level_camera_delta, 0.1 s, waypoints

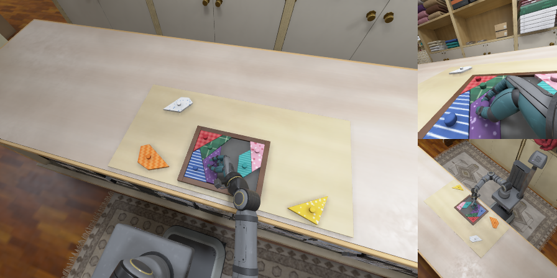R -41 707 280, -76 56 32, 38 -1 93, 4, tips 14 26 104, 14 48 105, 5 38 53. Base. Camera 1642, -6 88 48, 100 7 0

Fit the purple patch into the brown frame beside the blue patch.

R499500500500500500497t500501499i500500500m500500500 B500501500
